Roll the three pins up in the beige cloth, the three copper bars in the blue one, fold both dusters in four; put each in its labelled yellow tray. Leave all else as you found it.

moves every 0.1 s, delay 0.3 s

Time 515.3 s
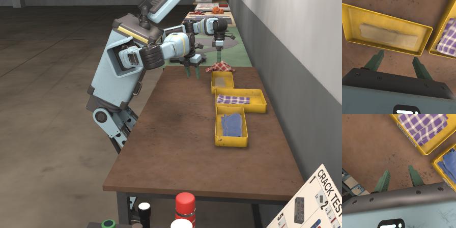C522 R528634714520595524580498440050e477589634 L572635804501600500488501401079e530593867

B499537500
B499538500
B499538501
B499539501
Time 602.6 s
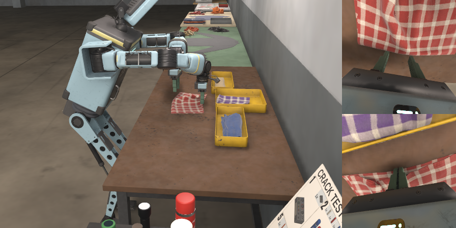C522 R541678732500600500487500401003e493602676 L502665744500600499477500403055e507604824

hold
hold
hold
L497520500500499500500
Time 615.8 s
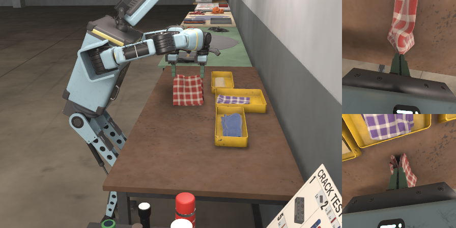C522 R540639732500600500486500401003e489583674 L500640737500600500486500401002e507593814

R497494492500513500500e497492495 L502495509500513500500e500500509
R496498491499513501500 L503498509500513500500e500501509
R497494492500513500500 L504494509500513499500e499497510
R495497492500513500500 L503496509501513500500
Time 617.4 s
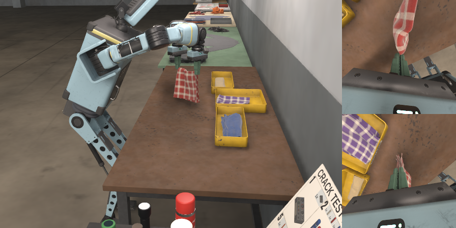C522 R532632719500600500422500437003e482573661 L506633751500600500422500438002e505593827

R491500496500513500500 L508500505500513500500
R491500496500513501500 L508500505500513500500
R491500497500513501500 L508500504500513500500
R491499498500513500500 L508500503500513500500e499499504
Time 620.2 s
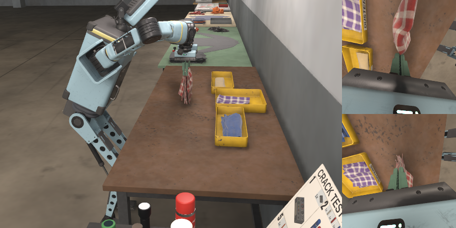C522 R516632716500600500401500511003e474564653 L520633756500600500401500512002e505592831

hold
hold
hold
hold
hold
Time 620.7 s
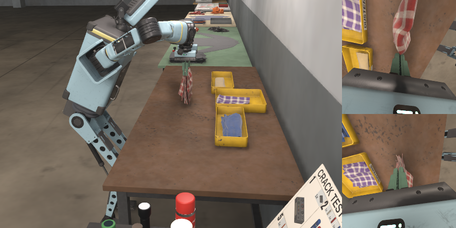C522 R516632716500600500401500511003e474564653 L520633756500600500401500512002e505592831

hold
hold
hold
hold
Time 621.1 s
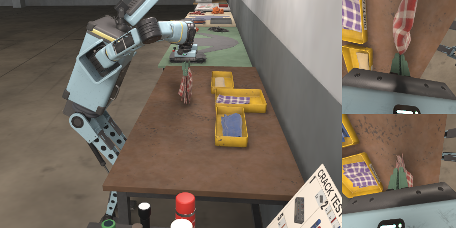C522 R516632716500600500401500511003e474564653 L520633756500600500401500512002e505592831

hold
B503500500
B513500500
B528500500
B543500500
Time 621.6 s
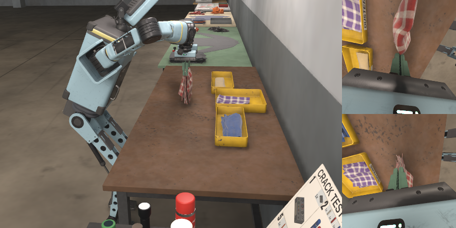C522 R516632716500600500401500511003e474564653 L520633756500600500401500512002e505592832

B551500500
B552500500
B545500500
B532500500
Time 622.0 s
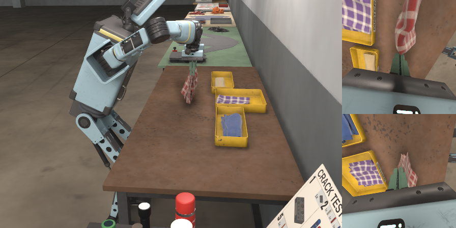C522 R529632714500600500401500511003e484564652 L533633755500600500401500512002e515592830

B515500501
hold
hold
hold
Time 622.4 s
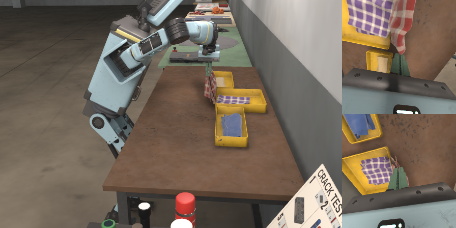C522 R548633712499600500401499511003e504564650 L552634753499600500401499512002e535592828

hold
hold
hold
R499499500
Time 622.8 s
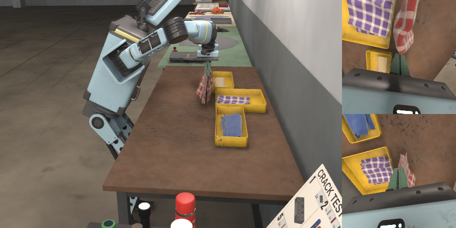C522 R546632713500600500401500511003e504564650 L550633753500600500401500512002e535592828

hold
hold
hold
hold
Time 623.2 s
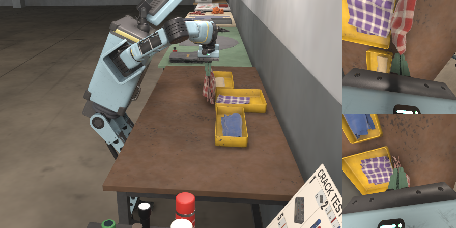C522 R546632713500600500401500511003e504564650 L550633753500600500401500512002e535592828

hold
hold
hold
hold
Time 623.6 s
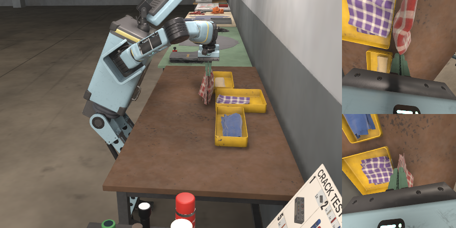C522 R546632713500600500401500511003e504564650 L551633753500600500401500512002e535592828

hold
hold
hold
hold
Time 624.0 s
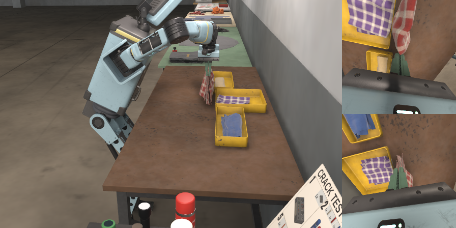C522 R546632713500600500401500511003e504564650 L551633753500600500401500512002e535592828

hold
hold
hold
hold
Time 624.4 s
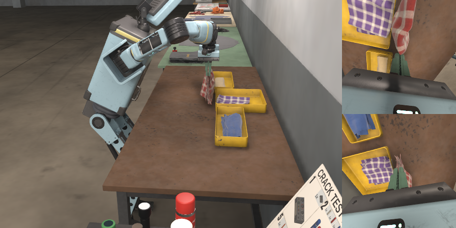C522 R546632713500600500401500511003e504564650 L551633753500600500401500512002e535592828

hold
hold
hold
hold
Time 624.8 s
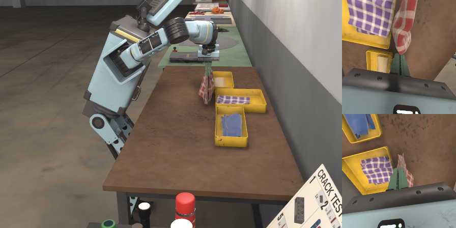C522 R546632713500600500401500511003e504564650 L551633753500600500401500512002e535592828

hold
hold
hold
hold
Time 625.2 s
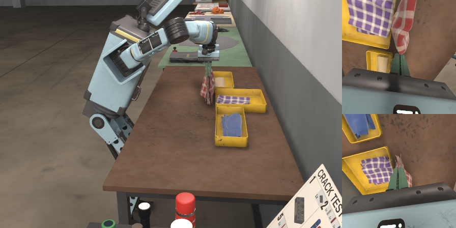C522 R546632713500600500401500511003e504564650 L551633753500600500401500512002e535592828

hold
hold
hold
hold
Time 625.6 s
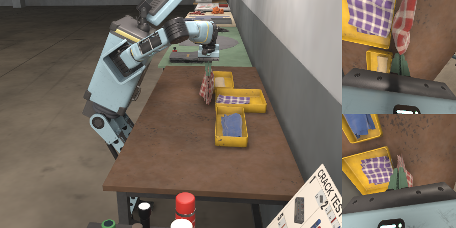C522 R546632713500600500401500511003e504564650 L551633753500600500401500512002e535592828

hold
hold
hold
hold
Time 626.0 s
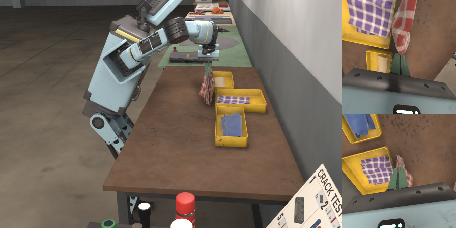C522 R546632713500600500401500511003e504564650 L551633753500600500401500512002e535592828

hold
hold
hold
R503501499 L503501499
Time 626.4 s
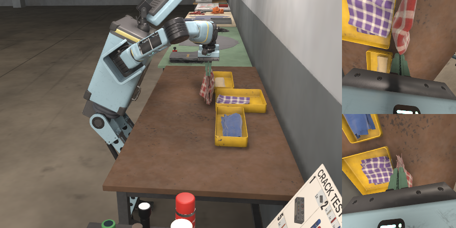C522 R546632713500600500401500511003e504564650 L551633753500600500401500512002e535592828

R507502499 L508502499
R511504498 L512504498
R514505498 L515505498
R516505497 L517505498
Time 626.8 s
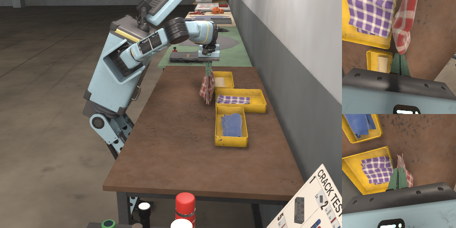C522 R547632712500600500401500511003e504564650 L551633753500600500401500512002e535592828

R516505497 L517505498
R516505498 L516505497
R516505498 L516505497
R517505497 L517505498
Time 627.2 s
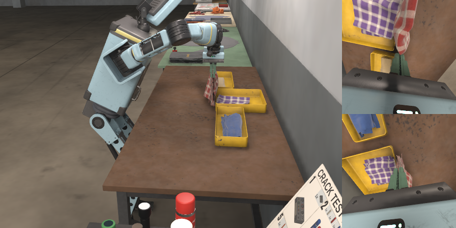C522 R553634711500600500401500511003e507566651 L558635752500600500401500512002e536593826

R517504498 L517505498
R516505498 L516505498
R516505498 L517505498
R516506498500501499500 L517506498
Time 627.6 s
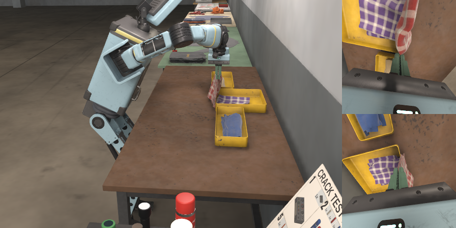C522 R561636710500600500401500511003e509569654 L565638751500600500401500512002e536595823

R516507498 L516507497500500499500
R516508498500500499500 L515508498
R515509498500500498500 L515508498500500498500e500500494
R515510498 L515509498
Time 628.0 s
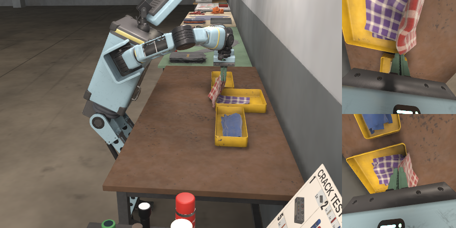C522 R568639710500600500401500512003e512572657 L573640750500600500401500512002e537596819

R515510498499500498500 L515509498499501498500
R514511498499500498500 L514511498499501498500
R514511499500500497500 L514511499500500498500
R513511498 L513512499500500498500
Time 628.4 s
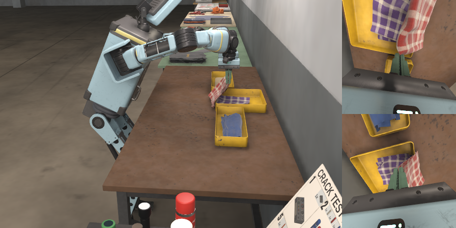C522 R574642709502600500401502512003e515576659 L578643750502600500401502511002e537597816

R513512498500500498500 L513512498500500497500
R513512499500500497500 L513512498500500497500
R512513499499500497500 L513512498499500497500
R513512498499500497500 L513513499
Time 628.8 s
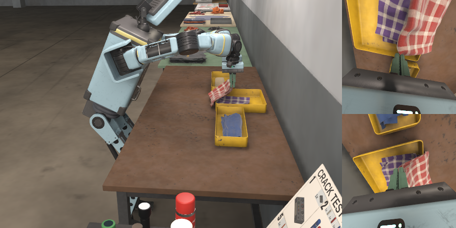C522 R580647708505600500401505512003e517580662 L585649749505600500401505512002e538600813

R513512499500500498500 L512513499500500498500
R513512498500500498500 L513513498500500497500
R512512498500500497500 L513511498500500497500
R510510499 L510509499500500498500
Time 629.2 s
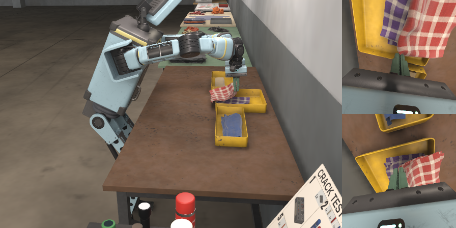C522 R586653708509600499401509512003e519584665 L590654748508600499401508512002e538602810

R507507499499500498500 L507507499499500498500
hold
R501501500
hold
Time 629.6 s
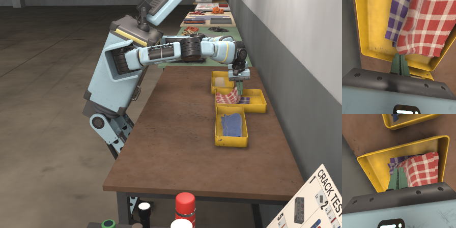C522 R591658707511599499401511512003e520588667 L595659748511599499401511512002e538605807

hold
R502502500 L503502499
R505503500 L506504499
R508505499 L508506499
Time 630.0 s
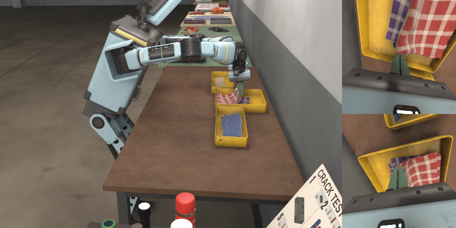C522 R591658707512599498401512512003e521588668 L596659748512599498401512512002e538606807

R510507499501500499500 L510507499501500499500
R510509498 L511508498
R511508498500500499500 L511508498500500499500
R511508499 L511508499
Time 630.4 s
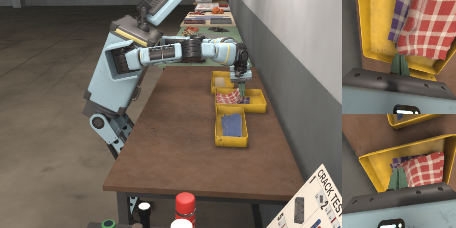C522 R594660707512599498401512512003e521590669 L599661747512599498401512512002e538606804

R510509499500500499500 L511509499500500498500
R510509499500500498500 L510509499
R510509498 L510509498500500498500
R510509498499500498500 L510509499
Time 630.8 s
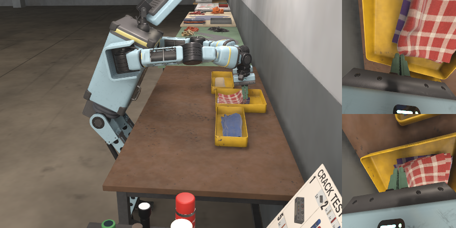C522 R598664706513599499402513512003e523595673 L603665747513599499402513512002e537608798

R509509499499500498500 L510510499500500498500
R508507499500500498500 L508508499
R506506500 L505506499
R503503500500500499500 L503502499500500499500
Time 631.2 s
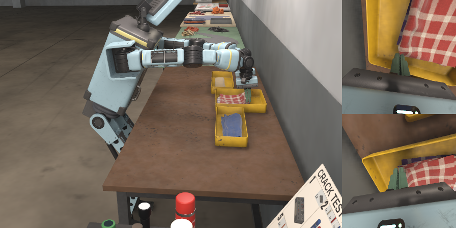C522 R602668705515599498402515511003e524599677 L608669746515599499402515512002e535610791

hold
hold
hold
R501500500500500500515 L500500500500500500515
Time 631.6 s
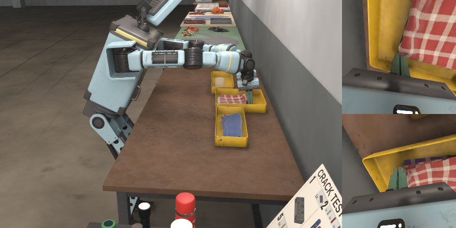C522 R604670705517599499402517512003e524602680 L609671746517599499402517512002e534611786

hold
hold
hold
hold
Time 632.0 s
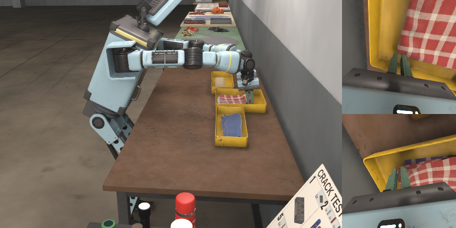C522 R605669705517599499402517512017e524602680 L610671746517599499402517512016e534611786

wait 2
R499495499 L500495501
R499489498500501500503 L500490502499500500504
R499483496 L500483504
R498480496499500500505 L499479505500500500504
R497477496 L497477504500500500500
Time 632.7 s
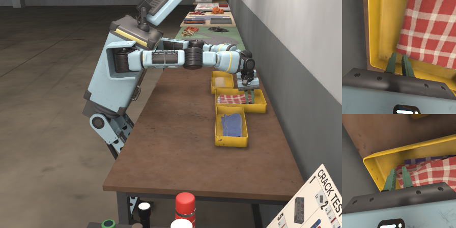C522 R604669705517599499402517512018e524602679 L610670746517599499402517512017e534611787

R495477497500500501505 L495477504500500501505
R493478497 L494478505e503485514
R492478498500500501504 L494478504500500501504
R492477498500500501500 L493478504500500501500
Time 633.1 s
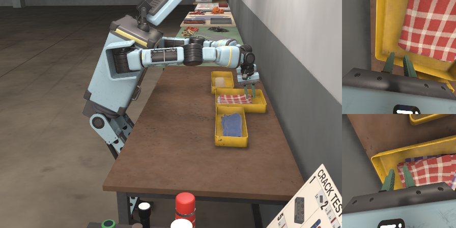C522 R604660704517598498402518512025e523596676 L609662748517598498402517512025e536607793

R492478498500500502504 L492478503500500502504
R492478498 L492478504
R492479498 L492478504
R493483499500500501500 L493482503500500501500
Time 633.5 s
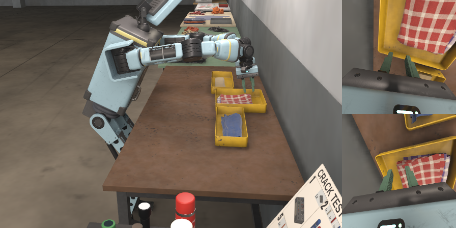C522 R600651703516599498402516512034e522589672 L606652749516599498402516512034e537601799

R495488500 L495488502
R498494499 L498494501
R500497499501500500503 L500498501500500500503
R500500500
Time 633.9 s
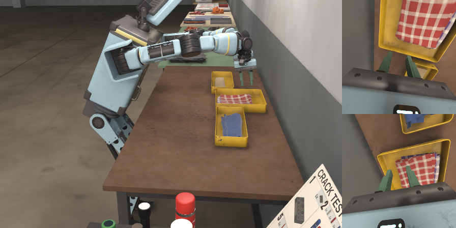C522 R597642702514599498402515512038e520584670 L603643751514599498402515511038e537597803

hold
hold
R500500500
hold
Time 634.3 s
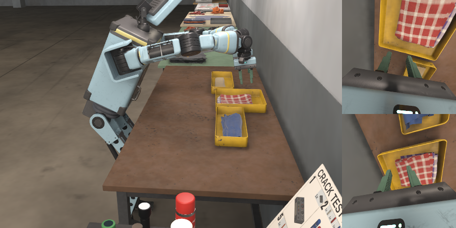C522 R597640702514599499402514512041e520583669 L603641751514599498402514512041e537596804

hold
R492498497500500501503e495492493 L492498504500500501503
R482496493500500502508 L484496510500500502508e500497526
R471493488500500502500 L475493517500500502500
R464490485500500502506 L468489521500500502506
R461493483500500503500 L465492523501500503500
